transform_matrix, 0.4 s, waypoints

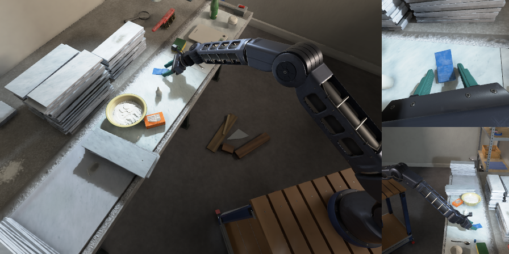R 1080 439 29, 29 70 -66, 92 -39 0, 58. Camera 279 588 880, 43 -19 -88, -28 -96 7
matrix: 0.253 0.922 0.292 1.080 0.606 -0.386 0.695 0.439 0.754 0.002 -0.657 0.029; gripper: 0.058

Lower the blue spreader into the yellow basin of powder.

matrix: 0.250 0.924 0.289 1.080 0.608 -0.382 0.696 0.438 0.754 0.002 -0.657 0.035; gripper: 0.001
